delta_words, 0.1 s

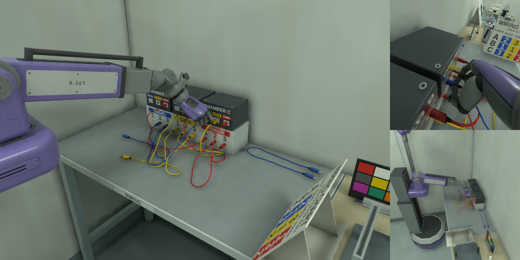R 24 541 1115, 20 90 40, 80 9 -60, 0, tips 17 37 103, 20 58 104, 7 32 72, -8 29 65, -17 31 57. Base. Camera 1423, -1 46 89, 100 2 0

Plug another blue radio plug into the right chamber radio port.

R right 1 down 2 away 1 tipaway 0t501514492i502485490m500500499r500500498l501500501 B500500500
